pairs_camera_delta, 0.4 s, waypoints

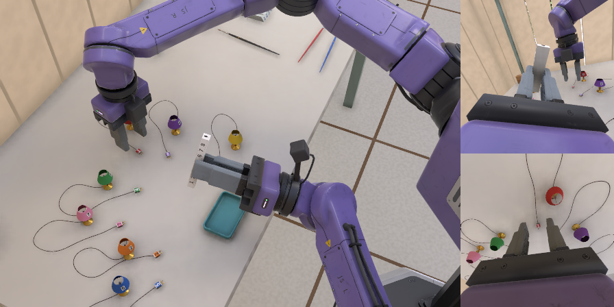R -190 -34 956, 1 61 79, 63 -62 47, 36. L -44 20 788, -95 -32 -2, 12 -43 89, 19. Camera 774, -1 -61 -79

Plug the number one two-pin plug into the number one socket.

R: position x=+0 y=+0 z=+0 | L: position x=-1 y=+31 z=+40 rotation rx=+21.0 ry=+16.1 rz=-6.3 grip=-19
